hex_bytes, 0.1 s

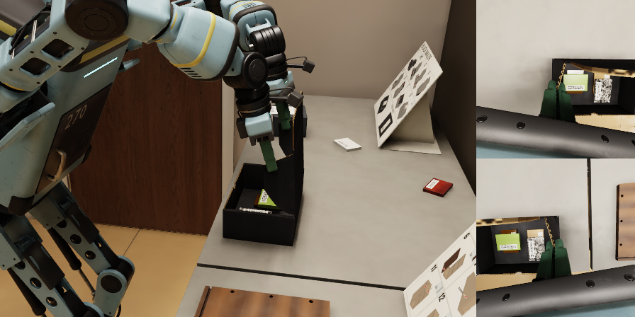R 76 470 973, 29 96 -2, -2 -1 -100, 2. L 127 472 1209, 26 96 -9, -39 2 -92, 2. Base. Camera 669, 1 43 90, 100 -1 0

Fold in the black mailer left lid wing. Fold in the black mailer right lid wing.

7AA7D68057D78BE921FF87A983180C8338BC6D8FEE800800800
